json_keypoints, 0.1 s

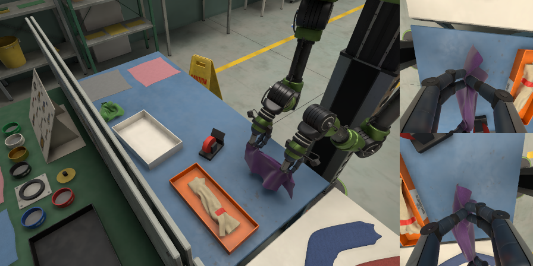R 493 -70 162, 0 0 -100, -100 5 0, 0, tips 0 -6 143, 12 6 144, -12 6 144. L 494 88 159, 0 0 -100, 100 -2 0, 0, tips 0 8 143, 12 -8 145, -12 -7 145. Base. Camera 1076 342 944, -40 -57 -72, -79 61 -3
{"right": {"points": [493.3, -69.6, 281.9, 503.0, -70.4, 161.8, 483.1, -69.4, 161.9], "thumb": [0.0, -6.4, 142.5], "index": [11.5, 5.6, 144.4], "middle": [-11.5, 6.1, 144.3]}, "left": {"points": [493.9, 88.0, 279.4, 503.6, 87.7, 159.4, 483.6, 88.1, 159.4], "thumb": [0.0, 7.7, 143.0], "index": [11.5, -8.2, 145.0], "middle": [-11.5, -6.9, 144.9]}, "base": [0.0, 0.0, 0.000]}

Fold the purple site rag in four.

{"right": {"points": [493.4, -69.9, 281.2, 503.1, -70.7, 161.2, 483.1, -69.7, 161.2], "thumb": [0.0, 7.5, 135.4], "index": [11.5, -4.7, 139.9], "middle": [-11.5, -5.0, 139.2]}, "left": {"points": [494.7, 88.1, 279.0, 504.4, 87.8, 158.9, 484.4, 88.2, 159.0], "thumb": [0.0, -7.2, 135.7], "index": [11.5, 5.5, 139.1], "middle": [-11.5, 4.8, 139.6]}, "base": [0.0, -0.2, 0.000]}
